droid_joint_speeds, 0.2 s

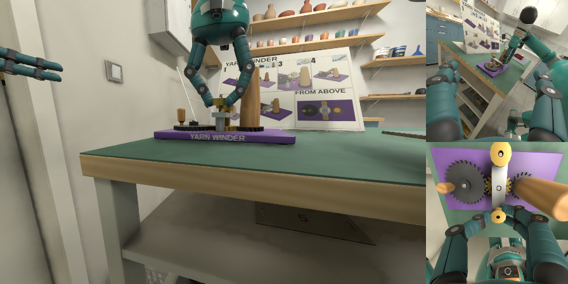R joints 129 43 -66 103 -75 101 7, 433 4 75, 0 -1 -100, -11 -99 1, 18, tips 0 -18 145, 12 16 146, -12 18 146. L joints 28 53 48 114 -48 82 -110, 407 315 156, 33 -94 -7, -88 -33 33, 126, tips 0 75 145, 12 -74 147, -12 -74 147. Torso joints 337. Base. Camera 182 4 44, 98 4 -18, 4 -100 0

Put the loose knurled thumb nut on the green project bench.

[0.00, 0.00, 0.00, 0.00, 0.00, 0.00, 0.00, 0.98, 0.000, 0.000, 0.000, 0.000, 0.000, 0.000, 0.000, 0.000, 0.000, 0.00, 0.00, 0.00, 0.00, 0.00, 0.00, 0.00, 0.00, 0.000, 0.000, 0.000, 0.000, 0.000, 0.000, 0.000, 0.000, 0.000, 0.000, 0.000, 0.000, 0.00]
